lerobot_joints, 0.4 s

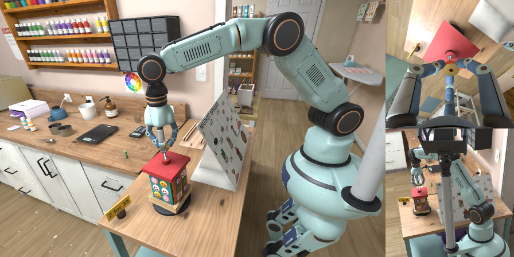R joints -30 35 67 -2 74 -148, 523 294 262, 0 0 -100, -100 2 0, 26, tips 0 -19 146, 19 11 146, -19 11 146. Torso joints 315. Base. Camera 239 721 603, 33 -81 -49, -93 -35 -5
{"j1.pos": -29.8, "j2.pos": 34.8, "j3.pos": 67.1, "j4.pos": -2.4, "j5.pos": 73.9, "j6.pos": -148.2, "grip.pos": 18, "thumb_x.pos": 0.0, "thumb_y.pos": -18.5, "thumb_z.pos": 146.3, "index_x.pos": 19.2, "index_y.pos": 11.4, "index_z.pos": 146.3, "middle_x.pos": -18.7, "middle_y.pos": 11.0, "middle_z.pos": 146.1, "t1.pos": 315.0, "forward.pos": 0.0, "left.pos": 0.0, "turn_left.pos": 0.0}

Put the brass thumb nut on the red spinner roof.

{"j1.pos": -29.6, "j2.pos": 35.5, "j3.pos": 66.9, "j4.pos": -2.4, "j5.pos": 73.4, "j6.pos": -148.4, "grip.pos": 8, "thumb_x.pos": 0.0, "thumb_y.pos": -7.8, "thumb_z.pos": 141.6, "index_x.pos": 5.2, "index_y.pos": 2.7, "index_z.pos": 139.4, "middle_x.pos": -5.0, "middle_y.pos": 3.8, "middle_z.pos": 139.2, "t1.pos": 315.0, "forward.pos": 0.0, "left.pos": 0.0, "turn_left.pos": 0.0}
